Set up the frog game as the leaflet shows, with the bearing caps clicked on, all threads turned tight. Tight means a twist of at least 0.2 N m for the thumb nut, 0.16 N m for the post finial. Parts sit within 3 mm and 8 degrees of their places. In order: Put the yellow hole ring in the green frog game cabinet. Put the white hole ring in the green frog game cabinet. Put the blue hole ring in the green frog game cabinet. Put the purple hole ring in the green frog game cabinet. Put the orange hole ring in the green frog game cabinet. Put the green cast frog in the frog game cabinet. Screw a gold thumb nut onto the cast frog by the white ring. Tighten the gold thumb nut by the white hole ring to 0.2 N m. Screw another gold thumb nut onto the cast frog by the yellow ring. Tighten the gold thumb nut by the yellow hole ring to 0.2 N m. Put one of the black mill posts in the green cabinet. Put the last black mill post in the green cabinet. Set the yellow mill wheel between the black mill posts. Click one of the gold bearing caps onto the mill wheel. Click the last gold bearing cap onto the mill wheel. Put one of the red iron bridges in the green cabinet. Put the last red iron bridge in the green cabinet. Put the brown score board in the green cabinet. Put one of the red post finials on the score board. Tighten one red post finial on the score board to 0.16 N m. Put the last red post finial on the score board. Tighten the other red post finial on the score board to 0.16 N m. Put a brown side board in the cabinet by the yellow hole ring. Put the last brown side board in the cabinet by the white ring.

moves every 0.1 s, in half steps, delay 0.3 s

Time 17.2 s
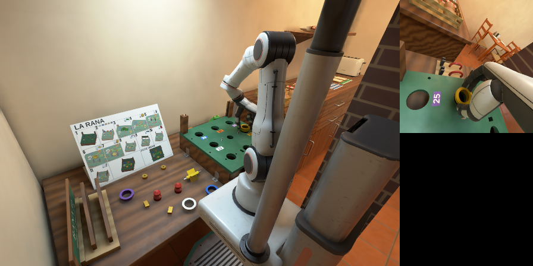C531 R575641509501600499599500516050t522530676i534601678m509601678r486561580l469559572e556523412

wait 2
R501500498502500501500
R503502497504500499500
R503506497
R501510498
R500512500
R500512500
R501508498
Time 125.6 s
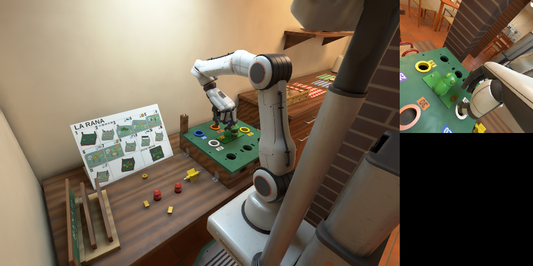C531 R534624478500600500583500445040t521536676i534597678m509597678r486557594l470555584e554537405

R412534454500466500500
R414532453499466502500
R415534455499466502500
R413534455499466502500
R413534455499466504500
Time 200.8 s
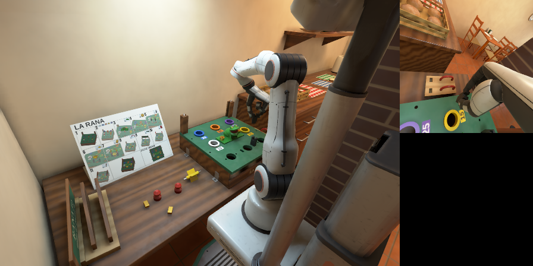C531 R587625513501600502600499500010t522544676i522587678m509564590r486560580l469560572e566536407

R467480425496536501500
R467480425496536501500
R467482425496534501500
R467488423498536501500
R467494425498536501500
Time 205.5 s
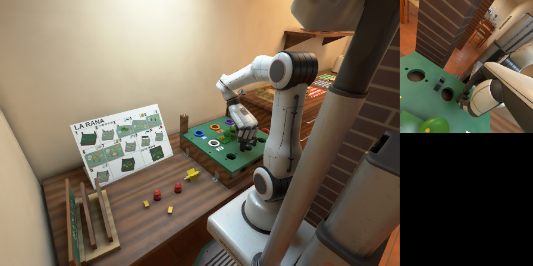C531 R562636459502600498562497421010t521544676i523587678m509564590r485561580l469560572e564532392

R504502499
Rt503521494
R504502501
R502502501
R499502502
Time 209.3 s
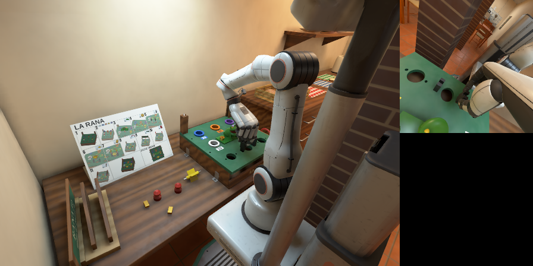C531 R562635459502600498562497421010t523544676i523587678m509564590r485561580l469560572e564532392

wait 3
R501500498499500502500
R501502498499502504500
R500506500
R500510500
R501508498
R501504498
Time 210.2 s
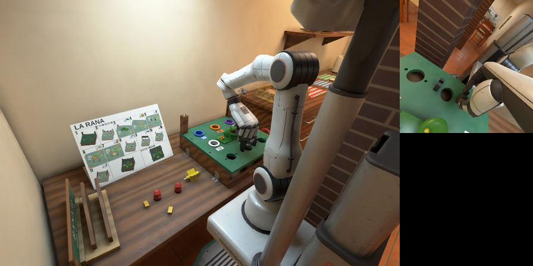C531 R562635459501600498561498421010t523544676i523587678m509564590r485561580l469560572e565532392

hold
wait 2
R500502500
hold
R498502499
R499502498
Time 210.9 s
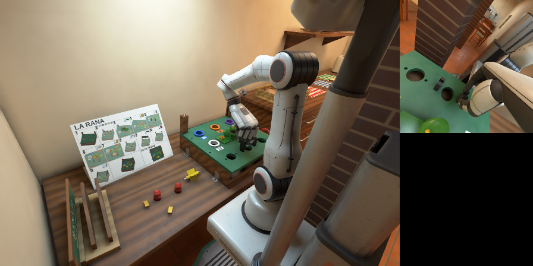C531 R562636459500600498561498421010t523544676i523587678m509564590r485561580l469560572e564532392

hold
R501502496
hold
R502502499
R504502501
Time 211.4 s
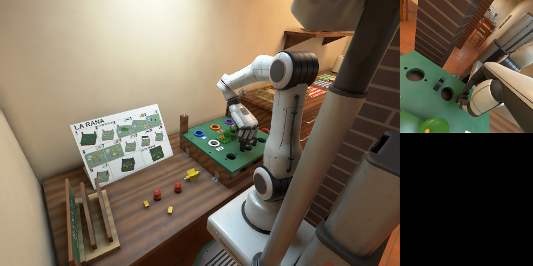C531 R562636459501600498561498421010t523544676i523587678m509564590r485561580l469560572e565532392

hold
R501500502
hold
R499498502
R498498501
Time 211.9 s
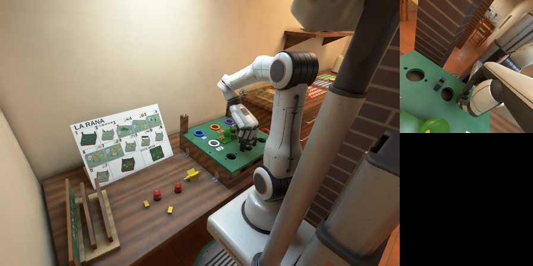C531 R562637459500600498561498421010t523544676i523587678m509564590r485561580l469560572e565532392

R496498501
R496498499
R497498497500500500500
R497500495
R499500496
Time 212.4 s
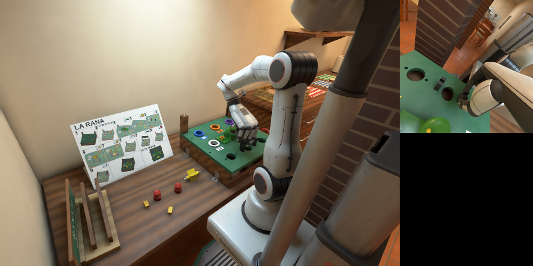C531 R562637459501600497561498421010t523544676i523587678m509564590r485561580l469560572e564532393

R503498497
R505498497
R506498500
R506498502
R503498503
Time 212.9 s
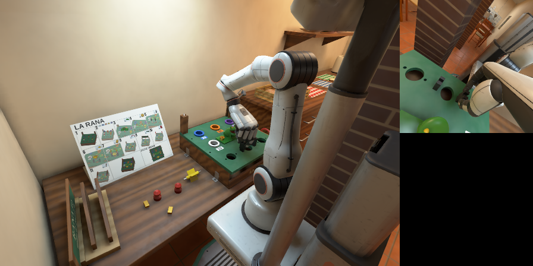C531 R561637458501600497561497421010t523544676i523587678m509564590r485561580l469560572e564532393

R501498504
R499498504
R498500501
R496500501
R496498501
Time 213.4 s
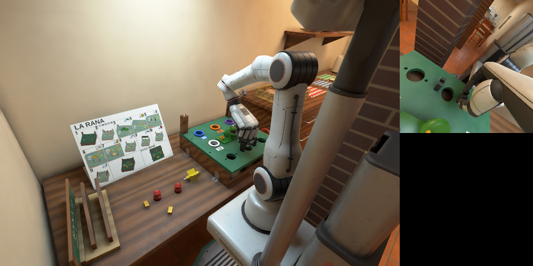C531 R562637459501600497561498421010t523544676i523587678m509564590r485561580l469560572e564532393

R499498498
R501500496
hold
R501502498
hold
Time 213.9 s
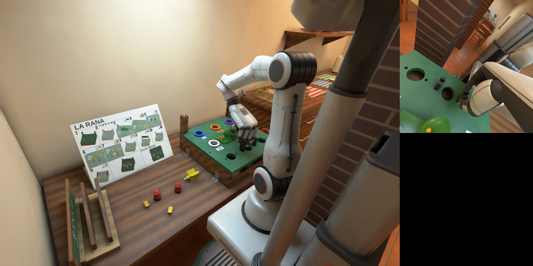C531 R562637459501600497561497421010t523544676i523587678m509564590r485561580l469560572e564532393

hold
hold
R502500501
R502502501
R501506498
R501510498
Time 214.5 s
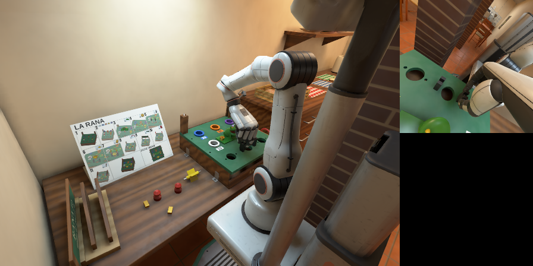C531 R562637458501600497561497421010t523544676i523587678m509564590r485561580l469560572e564532393

R501508498
R500504500
hold
hold
hold
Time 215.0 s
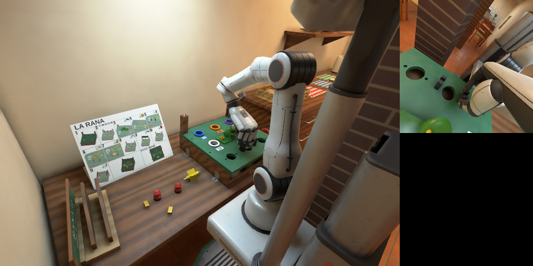C531 R562640458501600497561497421010t523544676i523587678m509564590r485561580l469560572e564532394

R501498498t501510497i501489496
Rt501500500i500499500
Rt500499500i500501500
R500496500t500499500i500502500
R500494500t500498500i500502500
R501490498t500498500i500502500
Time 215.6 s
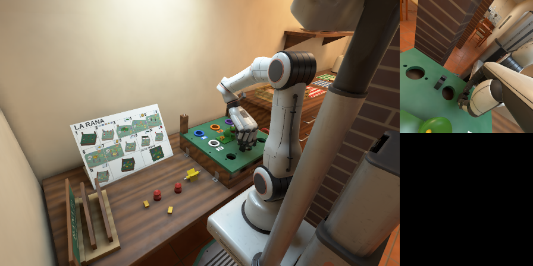C531 R562640458501600497561497421011t523543676i523587678m509564590r485561580l469560572e564532394

R501478498t499492500i499509500m500498504r500497504l501498504
R498468499t499487500i499514500m500496506r501496505l500498504
R489466495t499486500i499515500m499501510r500498509l501497508
R474468488t500492500m499500509r500499506l500499505
R451482481498500501500m500501509l501500505
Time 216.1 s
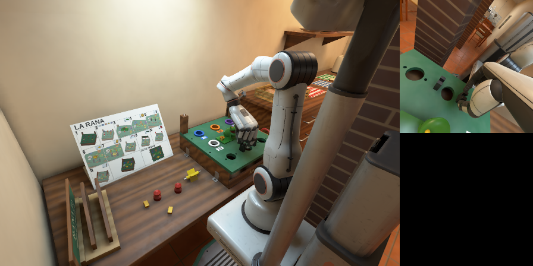C531 R562637458501600498561498421017t522539676i523592678m509563590r486560580l469559573e564532393

R431502473496500505500t500499500r500500503l501500502
R416518466496500505500m500500503r500500503l501500502
R413526463496500505500r500500503l500500502
R411528462496500507500r500500503l500500502
R411530462498500508500l500499502
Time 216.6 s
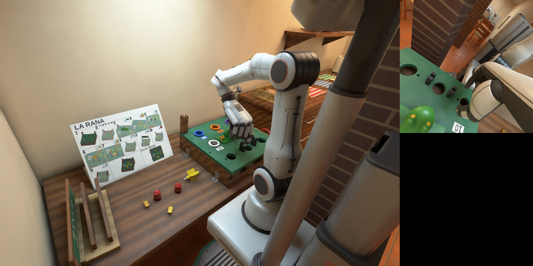C531 R551631454499600496561498421037t522526676i522607678m509562604r486557590l469557581e564532390

R411530464498500508500l501499501
R411532464495500509500l501499501
R416536466497502510500
R418544467497502510500
R424550468
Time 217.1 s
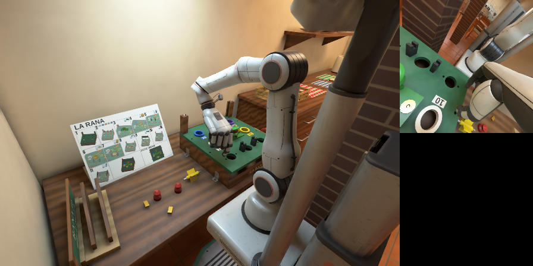C531 R526639444496600494562498421037t521526676i522607678m509562605r486557594l469556584e557533394

R435554474498500508500
R454550480
R472542487498500506500
R487526494
R499512498
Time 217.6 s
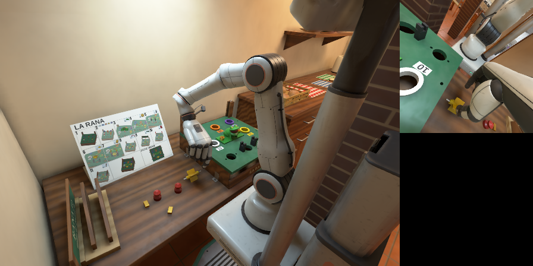C531 R505652436492599492561498421037t521526676i522607678m509562605r486557594l470555585e547537400

R502504501
hold
hold
hold
R502502499
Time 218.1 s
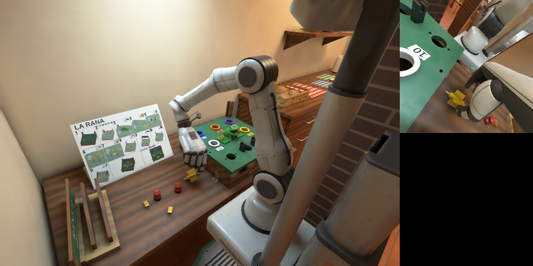C531 R500658434490599491561499421037t521526676i522607678m509562605r486557594l470555585e544538402

R502508499
R502520499
R502530501
R502534499
R502532499
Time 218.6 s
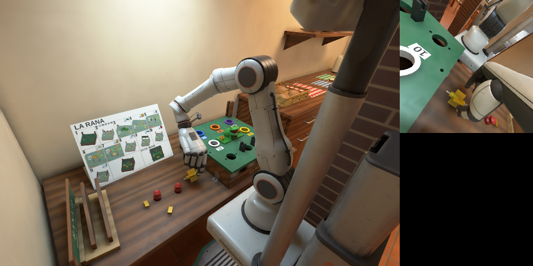C531 R500661434490599491561499421037t521526676i522607678m509562605r486557594l470555585e543539403

R500524500
R502518501
R502510499
R502504499
hold
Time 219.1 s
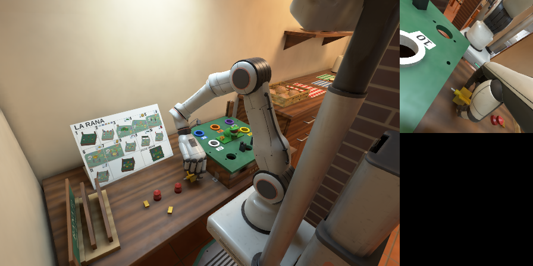C531 R500668434490599491561499421037t521526676i522607678m509562605r486557594l470555585e540541406

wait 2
Rt500505500i500494500
hold
Rt500505500i500494500
Rt500504500i500494499
Rt500504500i500494499
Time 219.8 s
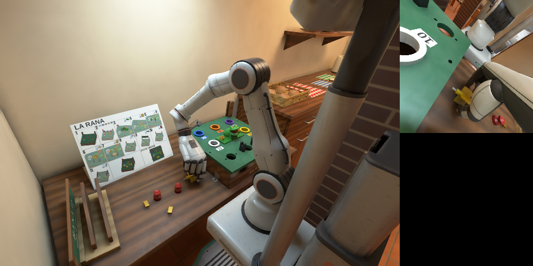C531 R500669434490599491561499421034t522528677i522605678m509562605r486557594l470555585e540541406

Rt500504500i500494500
Rt500504500i499496500
Rt500504500i499496500
Rt500504500i500495500
Rt500504500i500495500
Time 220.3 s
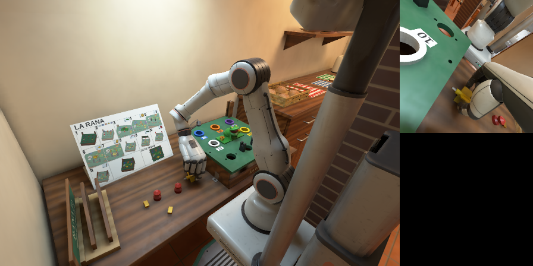C531 R500669434490599491561499421023t521534677i522597678m509562605r486557594l470555585e540541406

Rt500504500i500495500
Rt500504500i500495500
Rt499504500i500495500
Rt499499500i500494500
Rt500503499i500496499
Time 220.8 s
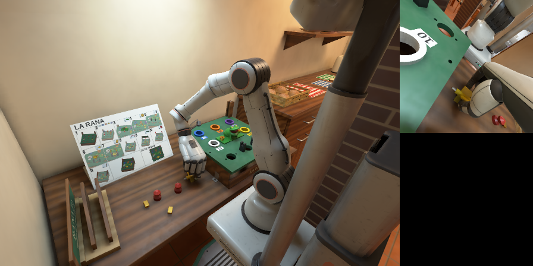C531 R500669434490599491561499421015t522540677i522590678m509561605r486557594l470555585e540541406

Rt502513497i502487496m500500497r500500497l500501497
Rt503524493i504481493m500500495r500500496l501500496
Rt503526492i504479492r500500496l501501496
Ri503479492m500500495r500500496l501501496
Ri502480493m500500496r500500496
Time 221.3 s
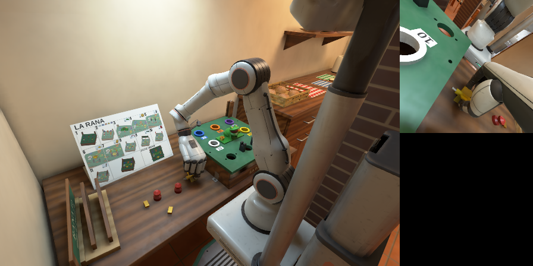C531 R500669434490599491561499421008t522543676i523584677m509562602r486557591l470556582e540541406

Rm500500496r500501496l500501497
Rm500500496r500501496l500501497
Rm500500496r500501496l500501497
R502496499m500500496r500501496l500501497
R502492499m500500496r499501496l500501497
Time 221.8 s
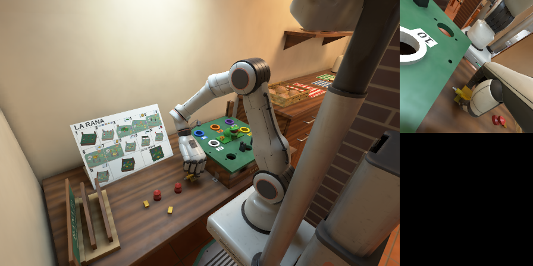C531 R500669434490599491561499421006t522545675i523583677m509562597r486558586l470557577e540541406

R504478501
R509458505m500501497r499502498l500501498
R517434507
R524416510
R532410512500500500500
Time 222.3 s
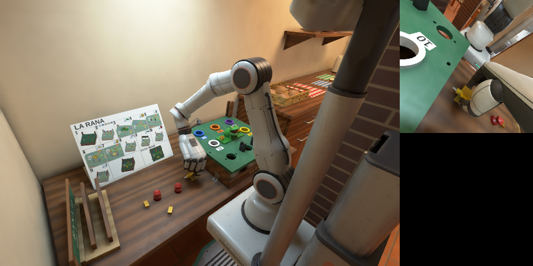C531 R501666434490599491561499421006t522545675i523583677m509562591r486559580l469559573e541540405

R541416517
R555428525
R570442532
R581456535498500499500
R586464539
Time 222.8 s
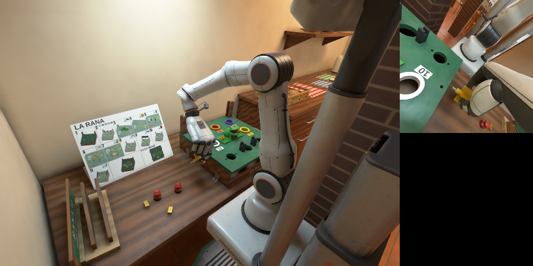C531 R509644438488599491561500421006t522546675i523583677m509563589r485560580l469560572e551535397

R590470540
R592472541
R592472541
R592474543
R592478543499500498500
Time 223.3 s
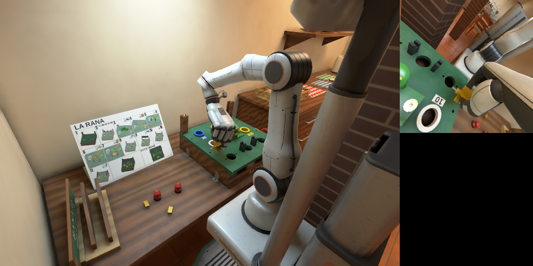C531 R532633448487599490561500421005t522547675i523583677m509563589r485560580l469560572e560532392

R592484541
R590494540
R586504539
R568514531
R548524521
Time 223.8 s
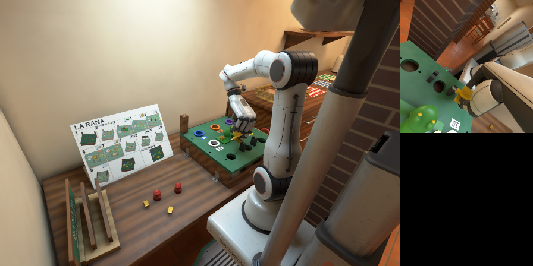C531 R557627459486598489561500421005t522547675i523583677m509563589r485560580l469560572e565532393

R526524512501500498500
R510516503
hold
R501500498
hold
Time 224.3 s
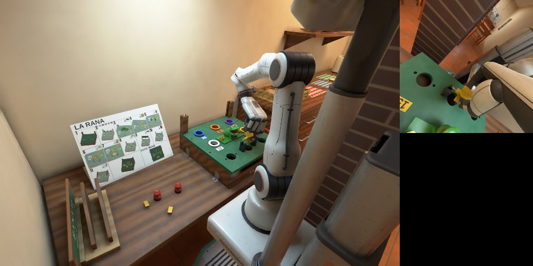C531 R570632465486598489561499420005t522547675i523583677m509563589r485560580l469560572e566533399

hold
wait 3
R502500501500498500500
R502502501499498502500
R502506501
R502508499
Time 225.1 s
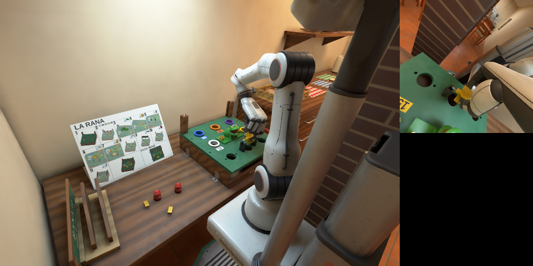C531 R571633465487599489561499421005t522547675i523583677m509563589r485560580l469560572e566533399

R501510498
R500510500
R500506500
hold
R501500498
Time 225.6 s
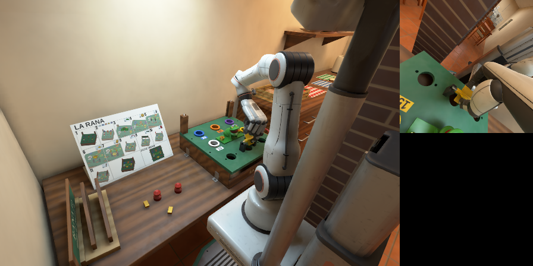C531 R571635465486598489561500421005t522547675i523583677m509563589r485560580l469560572e566534400

hold
hold
hold
R500500500
R500502500
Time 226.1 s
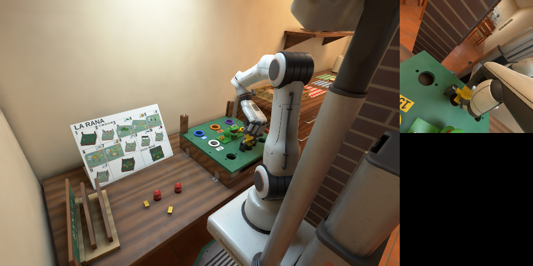C531 R571636465486598489561500421005t522547675i523583677m509563589r485560580l469560572e566534400

R500506500
R501512498
R501516498
R501518498
R500512500
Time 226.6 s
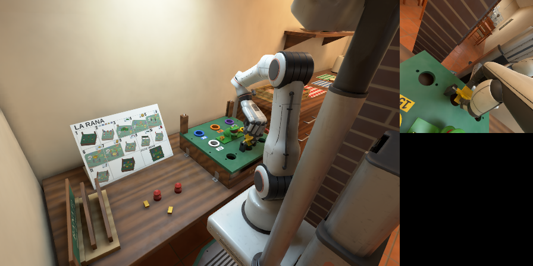C531 R571636466486598489561500421004t521547675i523582676m509563589r485560580l469560572e566534401

R501504498
R501500498
hold
Rt503519495m500501500r500501499
hold
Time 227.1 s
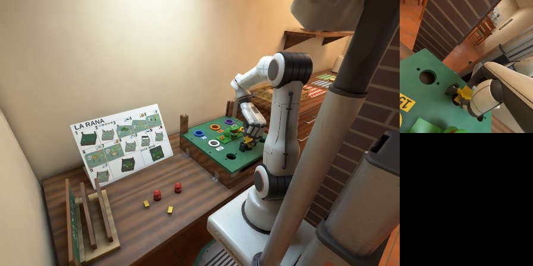C531 R571639465486598489561500421004t522548675i523582676m509563589r485560580l469560572e566534402

Rt503514496i503486495
Rt501505499i501495499m500499500r499500500
R501498498t500499500i499500500r500499500
Rt499499500i499501500
R500498500t500499500i500501500
R500496500t500499500i500502500
Rt500494500i500508500m500500503r500500502l500499502
Rt500485501i499517501m500497505r500499505
Rt500477501i499523501m500499509l501497507
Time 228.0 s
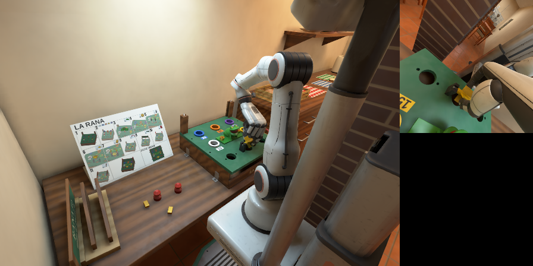C531 R571639465486598489561500421008t521545675i522585677m509563589r486560579l469560572e566534402

R501496498t500486501i499515501m500500509r500498509l501498504
R501490498t500495500i500506500m499500509l501498507
R500478500m499500507r500499506l501499506
R498466499i500499500r500500503l501499506
R497458497500496500500m500501502r500500503l501500503
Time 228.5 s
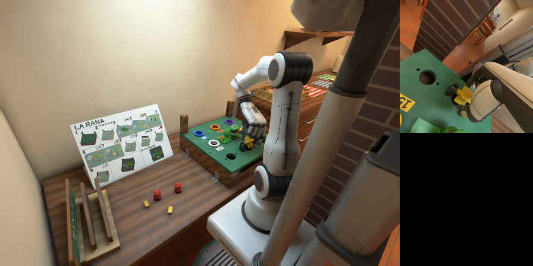C531 R571638465486598489561500421039t521524676i521607678m509561598r486558586l469557578e566534401

R492456491500494500500
R482468482501486498500
R470482474501478498500
R459496464501472498500
R455506461501468498500
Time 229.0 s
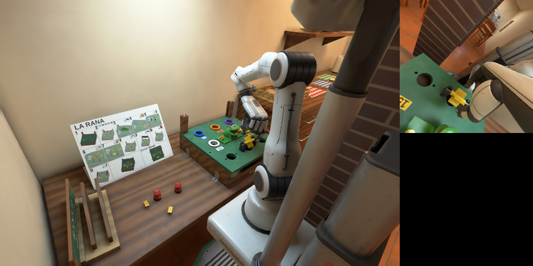C531 R570629465486598489563500423037t522526676i522607678m509562605r486557593l470556584e567533397

R453512461501466498500
R453514461500466500500
R454514459502466501500
R454514459502466501500
R452514458502466501500
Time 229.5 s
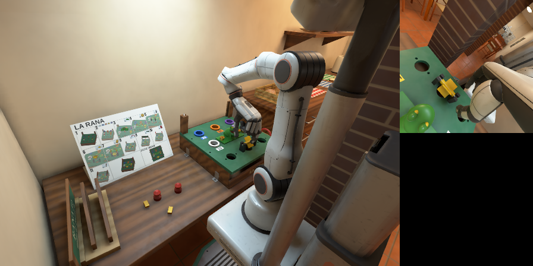C531 R559629456492599487582499443037t522526676i522607678m509562605r486557593l470556584e566531386

R453516461502466501500
R454516459502466501500
R456514459502466501500
R456514459501466502500
R455514461501468502500
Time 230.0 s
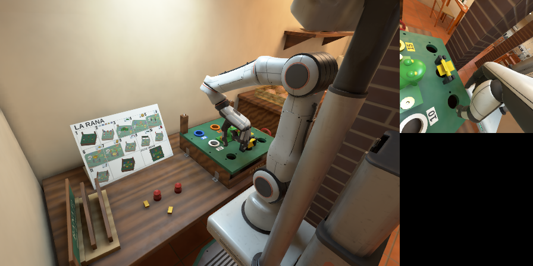C531 R547633445498599488596499473037t522526676i522607678m509562605r486557593l470556584e569531378

R453514461501466502500
R454516459501466502500
R454516459501466502500
R456514459501466502500
R456514459499468502500
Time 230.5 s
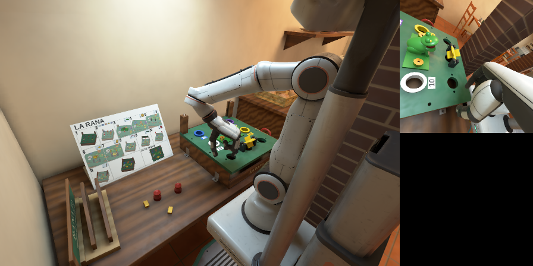C531 R534637434502599490600498506037t522526676i522607678m509562605r486557593l470556584e573531374

R455516461499468504500
R453518461501466504500
R456518459501466504500
R456518459501466504500
R455518461499466504500
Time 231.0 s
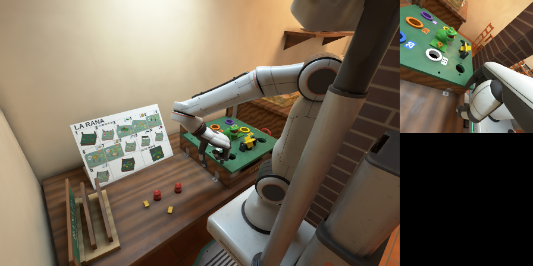C531 R521642423505600493593498538037t522526676i522607678m509562605r486557593l470556584e574531375

R455518461499466504500
R455520461499466504500
R455520461501466504500
R455518461501466504500
R455518461499466504500
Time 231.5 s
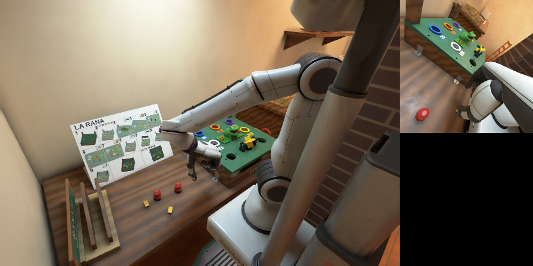C531 R509647412505600497575498566037t522526676i522607678m509562605r486557593l470556584e572531376

R455520461499466504500
R455518461499466504500
R455518461499466504500
R455518463499466504500
R455520463498466506500
